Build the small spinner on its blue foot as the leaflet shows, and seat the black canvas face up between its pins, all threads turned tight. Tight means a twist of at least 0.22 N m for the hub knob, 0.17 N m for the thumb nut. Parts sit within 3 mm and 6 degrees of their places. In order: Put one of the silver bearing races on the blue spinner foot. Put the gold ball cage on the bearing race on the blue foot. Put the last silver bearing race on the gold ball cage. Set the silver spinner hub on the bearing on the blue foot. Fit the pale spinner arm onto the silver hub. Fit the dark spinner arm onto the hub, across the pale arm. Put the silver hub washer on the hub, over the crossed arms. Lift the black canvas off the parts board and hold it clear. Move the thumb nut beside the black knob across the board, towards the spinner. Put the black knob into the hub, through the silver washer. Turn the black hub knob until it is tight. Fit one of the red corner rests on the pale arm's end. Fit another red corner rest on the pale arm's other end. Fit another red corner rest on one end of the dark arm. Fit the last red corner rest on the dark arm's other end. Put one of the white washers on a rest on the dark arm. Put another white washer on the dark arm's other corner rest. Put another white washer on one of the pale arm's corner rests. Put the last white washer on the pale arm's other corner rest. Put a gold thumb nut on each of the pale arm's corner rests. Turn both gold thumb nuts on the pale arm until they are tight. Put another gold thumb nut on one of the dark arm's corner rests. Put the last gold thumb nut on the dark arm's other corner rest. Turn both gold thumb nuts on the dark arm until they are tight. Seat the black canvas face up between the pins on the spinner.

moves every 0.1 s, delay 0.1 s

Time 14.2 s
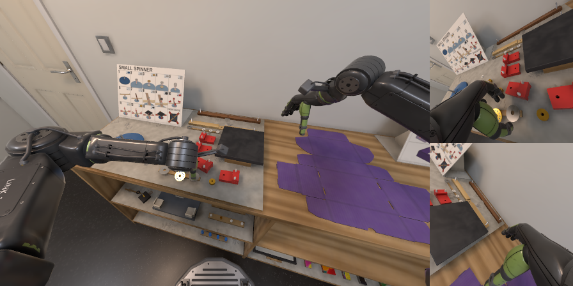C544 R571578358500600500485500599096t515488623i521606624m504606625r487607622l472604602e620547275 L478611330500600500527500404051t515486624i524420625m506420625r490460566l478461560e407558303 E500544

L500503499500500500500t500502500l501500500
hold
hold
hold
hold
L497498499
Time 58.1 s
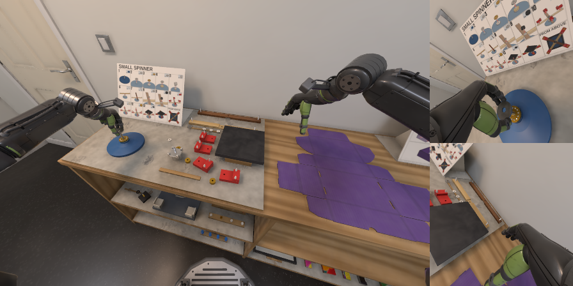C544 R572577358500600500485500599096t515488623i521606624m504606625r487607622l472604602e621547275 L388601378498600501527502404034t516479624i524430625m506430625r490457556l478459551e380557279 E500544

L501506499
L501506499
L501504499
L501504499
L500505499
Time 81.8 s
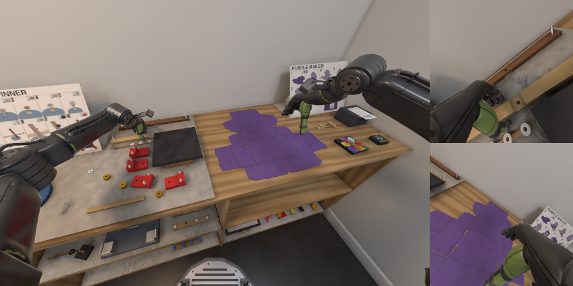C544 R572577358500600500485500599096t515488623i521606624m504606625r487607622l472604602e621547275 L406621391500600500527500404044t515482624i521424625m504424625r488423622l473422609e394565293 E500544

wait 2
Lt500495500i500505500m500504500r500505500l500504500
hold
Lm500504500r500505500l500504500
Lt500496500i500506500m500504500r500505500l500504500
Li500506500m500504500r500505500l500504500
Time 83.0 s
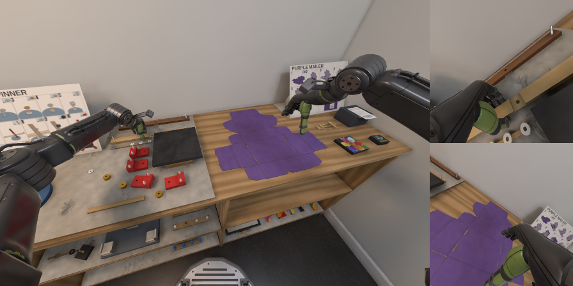C544 R572577358500600500485500599096t515488623i521606624m504606625r487607622l472604602e621547275 L406621391500600501527501404027t515476625i521433625m504433625r488433622l472433609e393565293 E500544

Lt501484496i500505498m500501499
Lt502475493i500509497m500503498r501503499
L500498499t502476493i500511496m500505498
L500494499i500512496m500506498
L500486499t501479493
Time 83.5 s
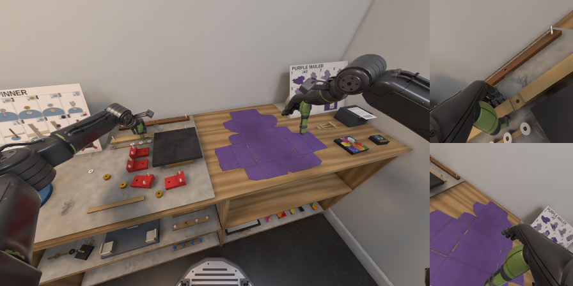C544 R572577358500600500485500599096t515488623i521606624m504606625r487607622l472604602e621547275 L406621391500600500527500404025t516473624i521433625m504433625r488433621l472436609e393565293 E500544

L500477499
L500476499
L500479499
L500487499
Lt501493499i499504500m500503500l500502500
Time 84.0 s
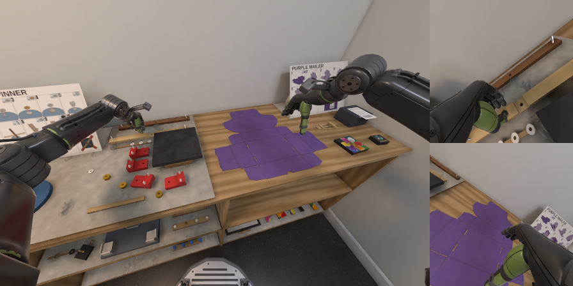C544 R572577358500600500485500599096t515488623i521606624m504606625r487607622l472604602e621547275 L406612391500600500527500404003t516458619i521443622m504437623r488435621l472436609e393561293 E500544

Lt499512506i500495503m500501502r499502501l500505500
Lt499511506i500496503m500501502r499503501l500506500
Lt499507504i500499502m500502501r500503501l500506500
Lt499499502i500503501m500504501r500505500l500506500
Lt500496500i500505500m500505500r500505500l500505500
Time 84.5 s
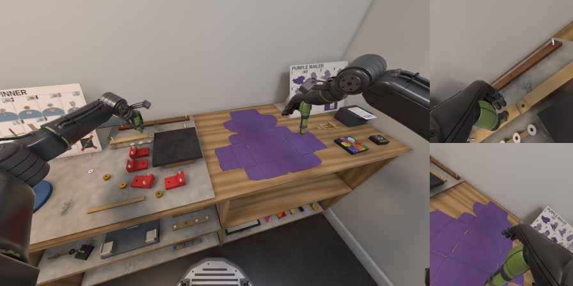C544 R572577358500600500485500599096t515488623i521606624m504606625r487607622l472604602e621547275 L406611391500600500527500404009t515464624i521440625m504440625r487438622l472442609e393561293 E500544

Lt500495500i500506500m500505500r500505500
Ll501500500
L499500499500499500500t500514500i500487500m500487500r500488500l500482500
L498502499500496500500t500523500i500480500m500483500r500480500l500476500
L499502499500496500500i500483500
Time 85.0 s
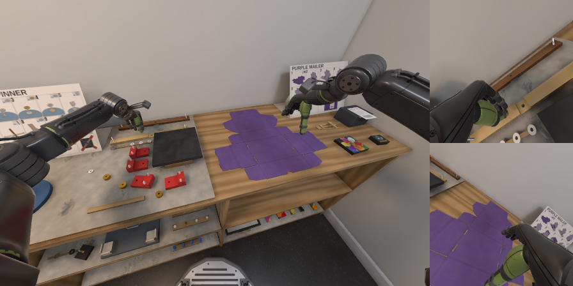C544 R572577358500600500485500599096t515488623i521606624m504606625r487607622l472604602e621547275 L406611391500600500527500404003t515462625i521444626m504443625r487441622l472443610e393561293 E500544

Li500489500m500489500r500490500l501490499
Lm500493500l501496499
Ll500498500
hold
hold
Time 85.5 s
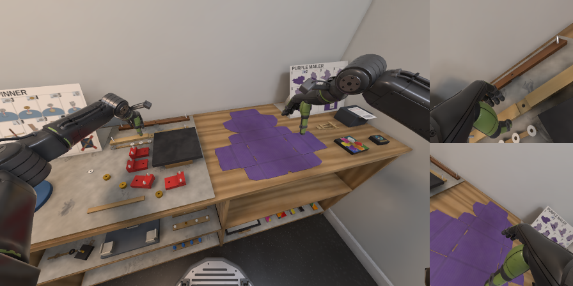C544 R572577358500600500485500599096t515488623i521606624m504606625r487607622l472604602e621547275 L405612391500600500531500405044t515483624i521424626m504424625r487423622l472421609e393561293 E500544

L500504499
L500512498
L500517498
L500516499
L500512499
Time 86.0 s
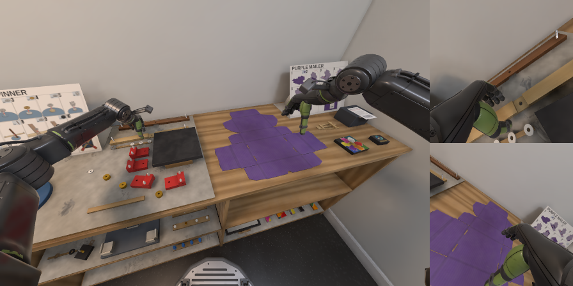C544 R572577358500600500485500599096t515488623i521606624m504606625r487607622l472604602e621547275 L405617391500600500531500405044t515483624i521424626m504424625r487423622l472421609e393563293 E500544

L500508499
L500504499
hold
hold
Lt500494500i500507500m500505500r500506500l500504500
hold
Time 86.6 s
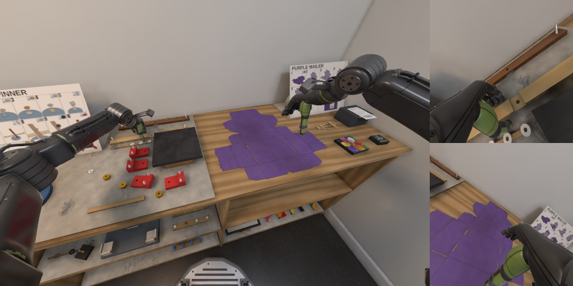C544 R572577358500600500485500599096t515488623i521606624m504606625r487607622l472604602e621547275 L405621391500600500531500405044t515482624i521424626m504424625r487423622l472421609e394565293 E500544

Lt500494500i500507500m500505500r500506500l500504500
Lt500495500i500507499m500505500r500506500l500504500
Lt500496500i500507499m500505500r500506500l500504500
Lt500496500i500507500m500505500r500506500l500505500
Lt500501500i500501500m500505500r500506500l500505500
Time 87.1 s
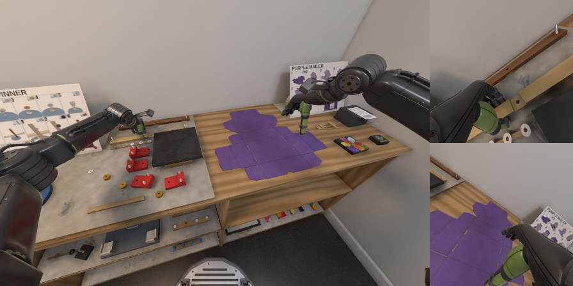C544 R572577358500600500485500599096t515488623i521606624m504606625r487607622l472604602e621547275 L405621391500600500531500405028t515476625i521434626m504432625r487433622l472428609e394565293 E500544

Lm500505500r500500499l501506500
Lt500496499i500504499m500501500r500502499l501509500
Lt501485497i500509498m500501499r500502499
Lt501477494i500512497m500503498
Lt502473492i499514496m500505498r501503499
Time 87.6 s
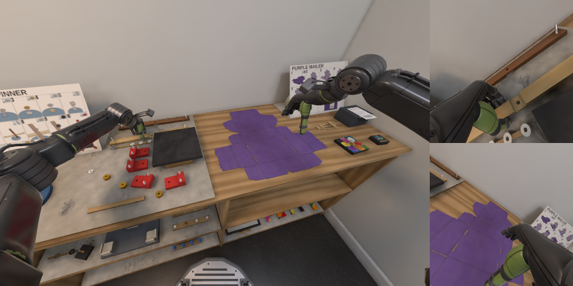C544 R572577358500600500485500599096t515488623i521606624m504606625r487607622l472604602e621547275 L405621391500600500531500405026t515476625i521436626m504435625r487436622l473439610e394565293 E500544

L500498499
L500495499r501504499
L500490499i500515495
L500481499t501476493m501506498
L500476498
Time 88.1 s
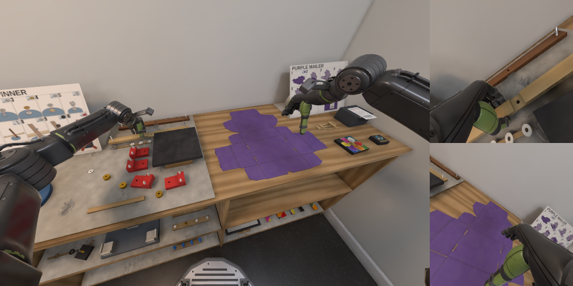C544 R572577358500600500485500599096t515488623i521606624m504606625r487607622l472604602e621547275 L405618391500600500531500405025t516475624i521435626m504435625r488436622l473440609e394565293 E500544

L501478498
L501483499
L500491499
hold
hold
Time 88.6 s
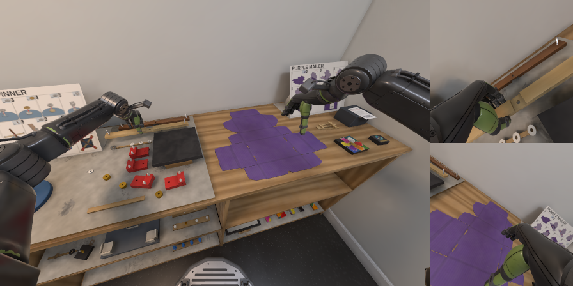C544 R572577358500600500485500599096t515488623i521606624m504606625r487607622l472604602e621547275 L406610391500600500531500405025t516475625i522436626m504435625r488436622l473440609e393561293 E500544

L496482495501498499500
L491465489501496499500e490484493
L481457478500494500500e482479484
L472460466500492500500
L464466458500491499500
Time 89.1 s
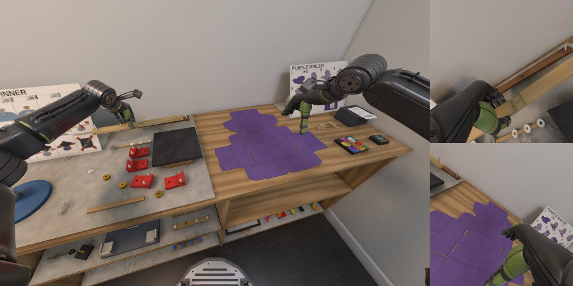C544 R572577358500600500485500599096t515488623i521606624m504606625r487607622l472604602e621547275 L400596384500600501537501407025t516475625i522436626m504435625r488436622l473440609e388556289 E500544

L461472455500490499500
L460478454500489499500
L459483453499489499500
L458486452499489499500
L459488452500488499500
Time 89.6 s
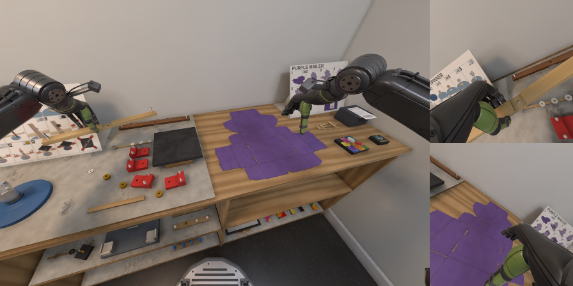C544 R572577358500600500485500599096t515488623i521606624m504606625r487607622l472604602e621547275 L378584360502600502555500416025t516475625i522436626m504435625r488436622l473440609e373552268 E500544

L459491451500488499500
L459493451500488499500
L459495451500489499500
L459496452500489499500
L459498452500489500500
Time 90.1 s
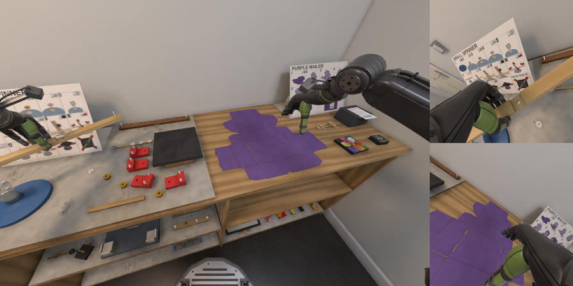C543 R572577358500600500485500599096t515488623i521606624m504606625r487607622l472604602e621547276 L356581334503600503572500431025t516475625i522436626m504435625r488436622l473440609e366553243 E500544

L459500452500490500500
L458502451500491500500e501503460
L460505452500492500500e503504463
L462509455500493500500e504504467
L466512460500495500500e506503470
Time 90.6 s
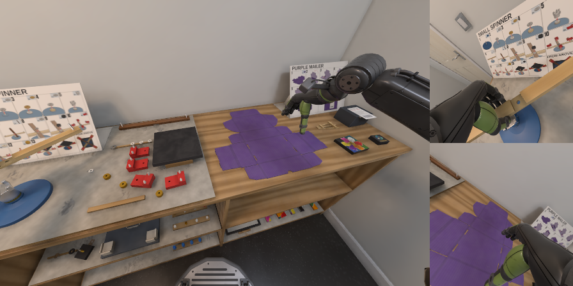C543 R572577359500600500485500599096t515488623i521606624m504606625r487607622l472604602e621547276 L333583308503600504583500444025t516475625i522436626m504435625r488436622l473440609e366554221 E500544

Re500501501 L476515470e505503478
L485515481500499500500
L494509492
hold
hold
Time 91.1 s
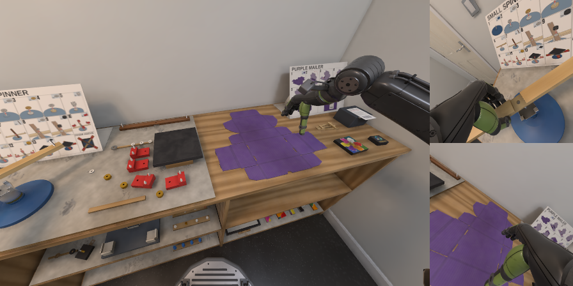C543 R572578359500600500485500599096t515488623i521606624m504606625r487607622l472604602e621548276 L323591296503600504585499447025t516475625i522436626m504435625r488436622l473440609e369556211 E500544

hold
hold
hold
L501498500
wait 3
L502500500501500500500
L503503500
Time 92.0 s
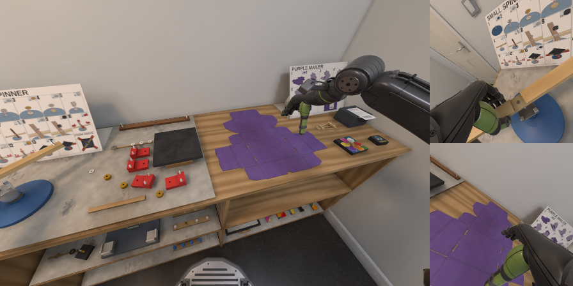C543 R572578359500600500485500599096t515488623i521606624m504606625r487607622l472604602e621548276 L323591296503600503585499448025t516475625i522436626m504435625r488436622l473440609e369556211 E500544

L502503499
L501502499
L501503500
L501505500
L501508499
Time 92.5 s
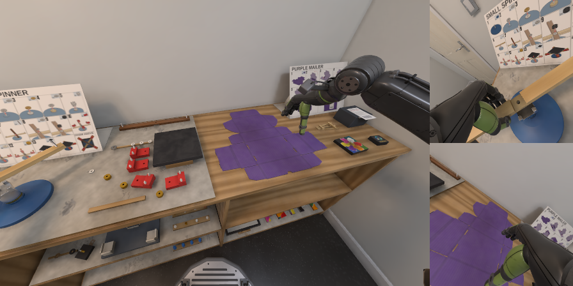C543 R572577359500600500485500599096t515488623i521606624m504606625r487607622l472604602e621548276 L323594297503600504585500448025t516475625i522436626m504435625r488436622l473440609e369556210 E500544

L501510499
L501509499
L502506499
L502504499
L501503500
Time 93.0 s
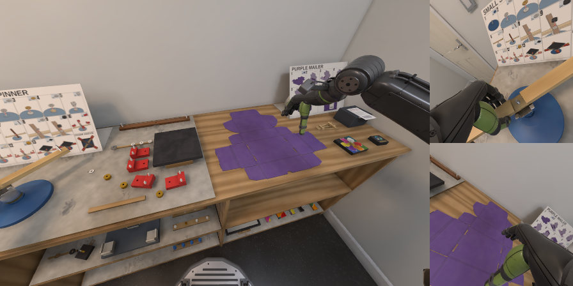C543 R572578359500600500485500599096t515488623i521606624m504606625r487607622l472604602e621548276 L323599297503600504585500447025t516475625i522436626m504435625r488436622l473440609e369556210 E500544

L501502500
L501501500
hold
L501499499
hold
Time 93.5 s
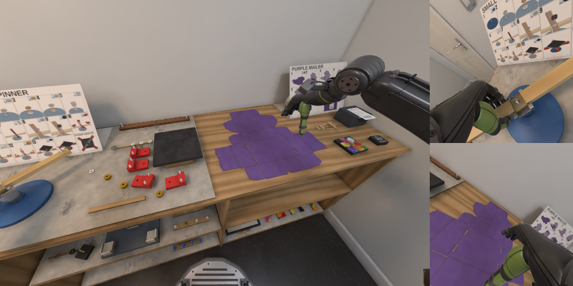C543 R572578359500600500485500599096t515488623i521606624m504606625r487607622l472604602e621548276 L323601297503600504585500447025t516475625i522436626m504435625r488436622l473440609e369556210 E500544

hold
E502500
E519500
E549500
E582500
E605500
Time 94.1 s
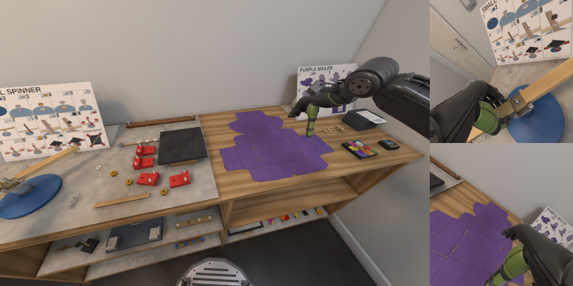C543 R581578353500600500492500600096t515488623i521606624m504606625r487607622l472604602e624548267 L329601309503600504581500442025t516475625i522436626m504435625r488436622l473440609e368556219 E504544

E609500
Lt502476493i499516494m500505498 E592500
E560500
hold
hold
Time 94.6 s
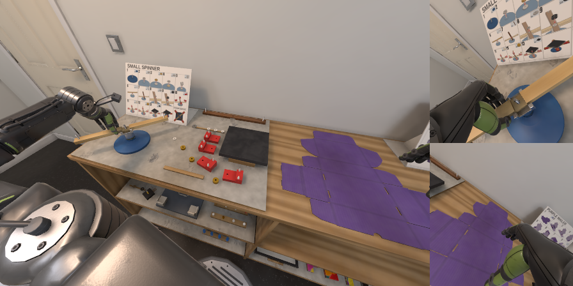C543 R631577298500600500541500591096t515488623i521606624m504606625r487607622l472604602e627548202 L389601382505600502543500409025t516475625i522436626m504435625r488436622l473440609e380556284 E533544

hold
hold
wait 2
Lt501480495i499513496m500503499r500503499
Lt500492499i499505499m500501500r500501500
Lt500501500i500499500m500499500r500499500l500499500
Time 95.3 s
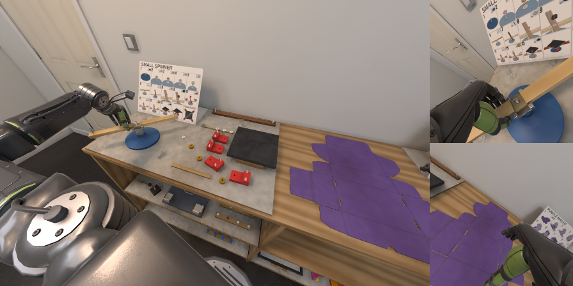C543 R634577292500600500545500589096t515488623i521606624m504606625r487607622l472604602e626548197 L396601386505600502539500408025t516476625i522436626m504435625r488436621l473440609e382556289 E535544

Lt500503500i500497500m500497500r500497500l500497500
Lt500504500i501495500m500495500r500495500l500494500
Lt500509499i500487499m500489500r500489500l499484500
Lt499505499i500490499m500491500r500490500
Li499494500l500489500
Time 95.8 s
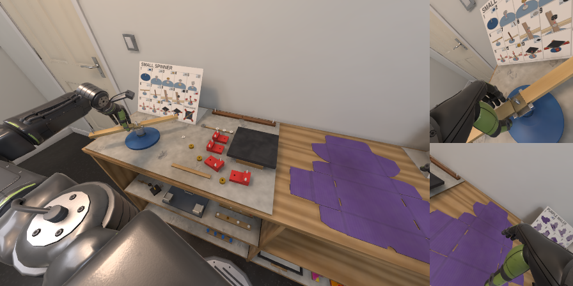C543 R634578292500600500545500589096t515488623i521606624m504606625r487607622l472604602e626548197 L396601386505600502539500408042t516483625i522426625m504427625r488428622l472428610e382556289 E535544

Lt499499500
hold
Li500501500
L501497499
L501494499
L501487499
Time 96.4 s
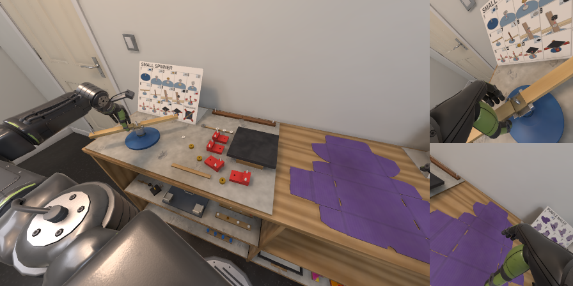C543 R634577292500600500545500589096t515488623i521606624m504606625r487607622l472604602e626548197 L396601386505600502539500408045t515483624i521424626m504424625r488423622l472421610e382556289 E535544

L501478499
L500469499
L500465499e502502506
L501469499
L501476499
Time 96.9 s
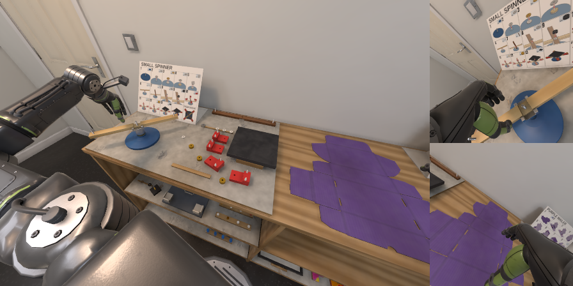C543 R634577292500600500545500589096t515488623i521606624m504606625r487607622l472604602e626548197 L396587386505600502539500408045t515483624i521424626m504424625r488423622l472421610e382555290 E535544

L500486499
hold
hold
hold
B500501497
B498503488
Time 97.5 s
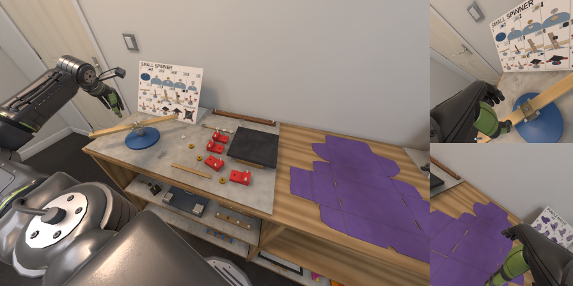C543 R634577292500600500545500589096t515488623i521606624m504606625r487607622l472604602e626548197 L395582386505600502539500408045t515483624i521424626m504424625r488423622l472421610e383555292 E535544

B497505474
B495508460
B494512448
B492514438
B492515432
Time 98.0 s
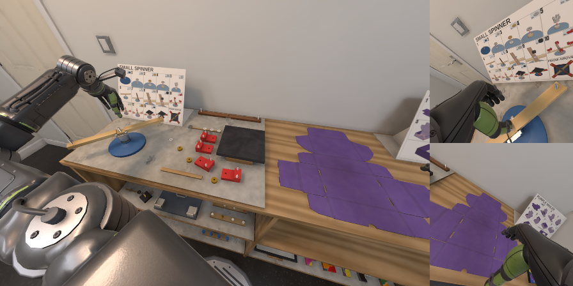C543 R633577292500600500545500589096t515488623i521606624m504606625r487607622l472604602e627548200 L395582386505600502539500408045t515483624i521424626m504424625r488423622l472421610e382555289 E535544

B492516428
B492516429
B492515432
B492514437
L501498499 B493512444
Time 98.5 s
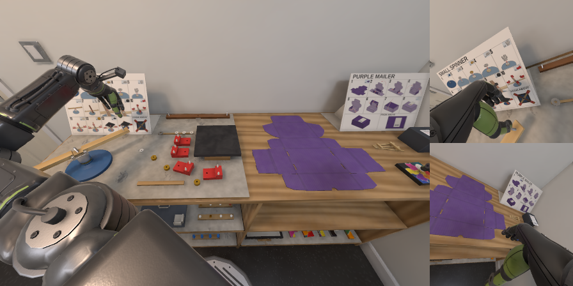C543 R634577292500600500545500589096t515488623i521606624m504606625r487607622l472604602e628548200 L395582386505600502539500408045t515483624i521424626m504424625r488423622l472421610e382555289 E535544

B495509456
B497507470
B498504484
hold
hold
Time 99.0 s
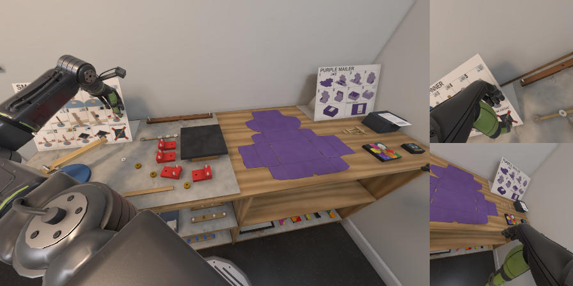C543 R634577292500600500545500589096t515488623i521606624m504606625r487607622l472604602e626548197 L396582386505600502539500408045t515483624i521424626m504424625r488423622l472421610e383555292 E535544

hold
hold
hold
L511499511500501500500
L523499523500502501500
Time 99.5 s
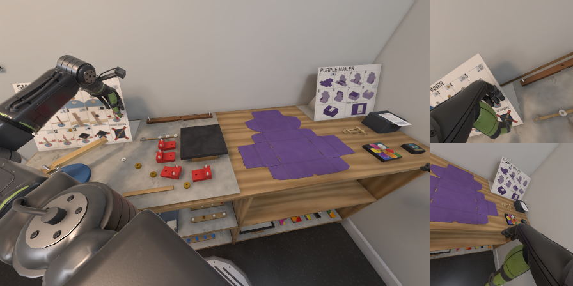C543 R634577292500600500545500589096t515488623i521606624m504606625r487607622l472604602e626548197 L396582387505600502539500408045t515483624i521424626m504424625r488423622l472421610e383555292 E535544

L533500533500504501500
L537502538500505501500
L539506541500505501500
L538510540500506501500
L537515538500506501500
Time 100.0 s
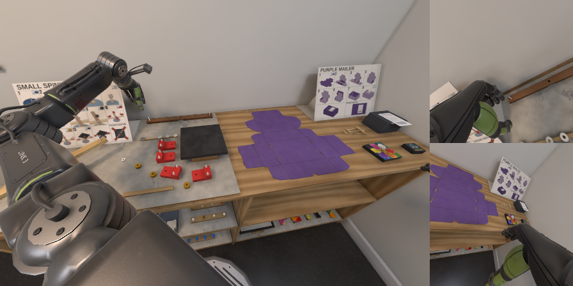C543 R633577292500600500545500589096t515488623i521606624m504606625r487607622l472604602e626548197 L414584407504600500531499405045t515483624i521424626m504424625r488423622l472421610e393553310 E535544

L535519536501506502500
L532526533501506502500
L529532531501505501500
L525536526501504501500e529506522
L520537520501504501500
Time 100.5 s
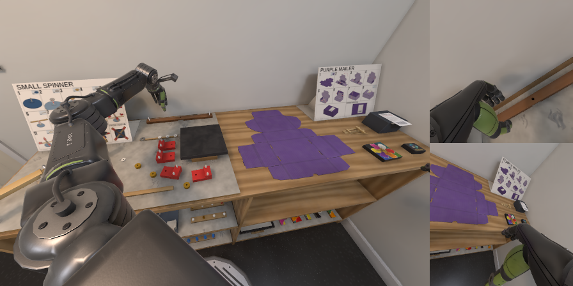C543 R633577292500600500545500589096t515488623i521606624m504606625r487607622l472604602e626548196 L432599426502600500520499402045t515483624i521424626m504424625r488423622l472421610e410555328 E535544

L513531513
L507524507
L503512503
hold
hold
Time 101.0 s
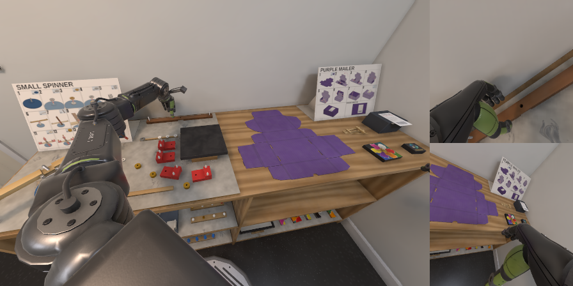C544 R633577292500600500545500589096t515488623i521606624m504606625r487607622l472604602e626548196 L437612432501600500518500402045t515483624i521424626m504424625r488423622l472421610e420559334 E535544

hold
hold
L499506498
L498514497
L498517497
L499514498
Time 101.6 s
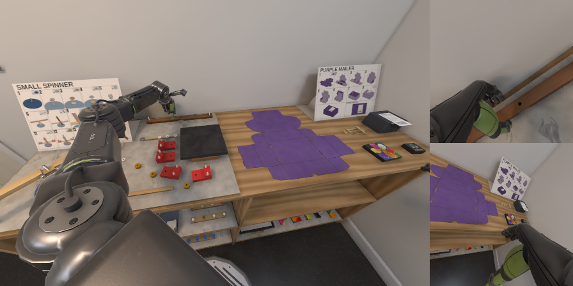C543 R633577292500600500545500589096t515488623i521606624m504606625r487607622l472604602e626548196 L437617431501600500518500402045t515483624i521424626m504424625r488423622l472421610e419560334 E535544

L500509498
L501505498
L501502499
hold
hold
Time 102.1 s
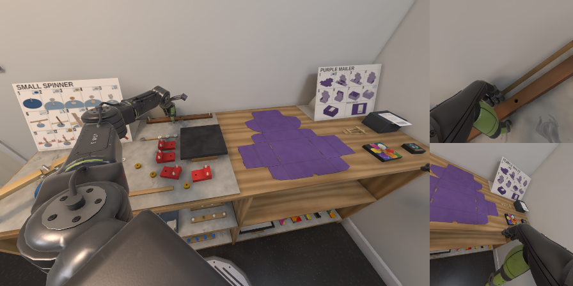C543 R633577292500600500545500589096t515488623i521606624m504606625r487607622l472604602e626548196 L437621431501600501518500402045t515483624i521424626m504424625r488423622l472421610e420562334 E535544

hold
Lt500495500i500506500m500505500r500505500l500503499
hold
Lt500495500i500506500m500505500r500505500l500503500
Lt500496500i500506500m500505500r500505500l500506500
Lt500496500i500506500m500505500r500505500
Lt500496500i500507500m500505500r500505500l500505500
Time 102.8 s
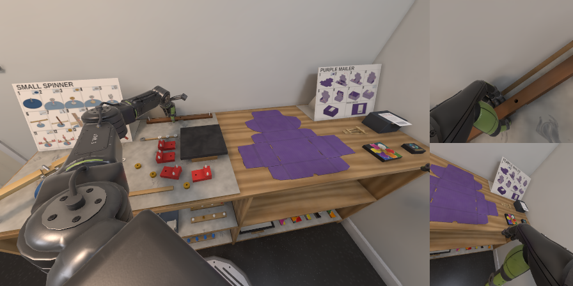C543 R633577292500600500545500589096t515488623i521606624m504606625r487607622l472604602e626548196 L437621431501600501518501402033t515478624i521430626m504430625r488429622l472426609e420562334 E535544

Lt500496500i500507500m500505500r500505500l500505500
Lt500499500i500503499m500501500r500506500l500506500
Lt501490498i500506498m500501499r500501500l500506500
Lt501481495i499509497m500503498r500502499
Lt502474492i499512496m500505498r500503499
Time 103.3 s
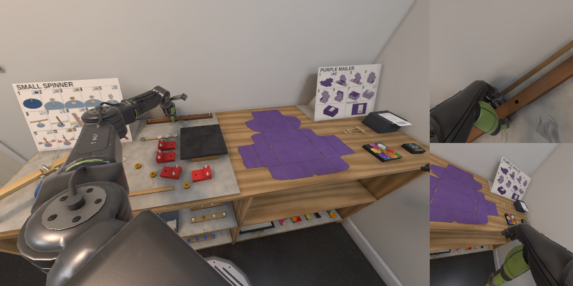C543 R633577292500600500545500589096t515488623i521606624m504606625r487607622l472604602e626548196 L437621431501600501518500402027t515477625i521435626m504434625r488435622l472436609e420562334 E535544

Lt502476493l500501500
L500496499i500514496m500506498l500502500
L500493499
L500486499
L500478499
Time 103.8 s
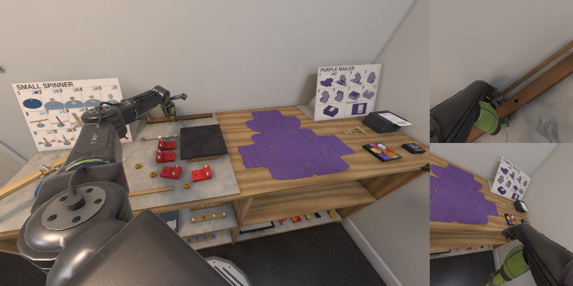C544 R633577292500600500545500589096t515488623i521606624m504606625r487607622l472604602e626548196 L437620431501600500518500402025t516475624i522435626m504435625r487435622l472439609e420562334 E535544

L500475498
L500479498
L500486499
L500493499
L500497499500500499500
